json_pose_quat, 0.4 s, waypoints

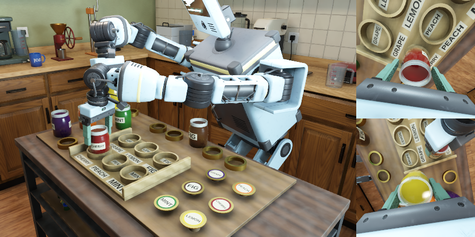R 588 -59 206, -2 17 -98, 99 13 0, 69. L 682 54 91, 5 -10 -99, 87 49 -1, 84. Base. Camera 923 970 516, -48 -80 -37, -86 51 1
{"right": {"position": [0.588, -0.059, 0.206], "rotation": [0.066, -0.657, -0.749, -0.057], "gripper": 0.069}, "left": {"position": [0.682, 0.054, 0.091], "rotation": [0.047, 0.505, 0.861, -0.032], "gripper": 0.084}, "base": [0.000, 0.000, 0.000]}

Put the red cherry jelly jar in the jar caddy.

{"right": {"position": [0.587, -0.059, 0.207], "rotation": [0.065, -0.657, -0.749, -0.058], "gripper": 0.058}, "left": {"position": [0.674, 0.074, 0.157], "rotation": [0.047, 0.515, 0.856, -0.031]}}
